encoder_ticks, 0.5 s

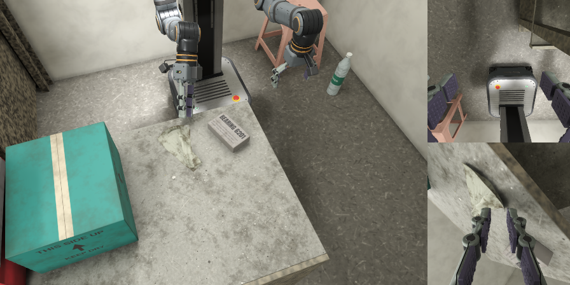R joints 15 -1 108 -16 -82 -43, 609 -269 831, 63 -25 -74, -42 69 -59, 22. L joints 45 -16 70 -13 -115 6, 597 96 828, 0 0 -100, 0 -100 0, 106. Torso joints 606. Camera 1212 -388 1590, -52 18 -84, 32 95 1
2218,2035,3278,1870,1110,1558,22,2557,1865,2846,1904,735,2116,106,606

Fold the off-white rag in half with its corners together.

2172,1984,3271,1778,1221,1317,22,2557,1865,2845,1904,736,2116,106,606
